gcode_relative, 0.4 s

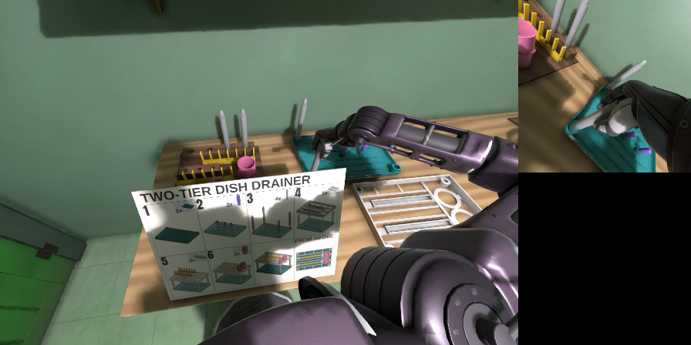R 408 -381 140, 0 0 -100, 99 -16 0, 15, tips 12 25 105, 20 52 105, 5 52 105, -9 36 47, -18 35 42. Base. Camera 118 -36 564, 56 -27 -78, -43 -90 0

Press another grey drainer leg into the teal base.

G91 G1 X0.0 Y0.0 Z0.0 A0.0 B0.0 C0.0 S23.0
M100 (thumb) 0.3 -4.1 0.2
M100 (index) -0.5 3.8 0.0
M100 (middle) 0.0 4.8 0.2
M100 (ring) -0.3 0.2 1.2
M100 (little) -0.3 0.0 1.0
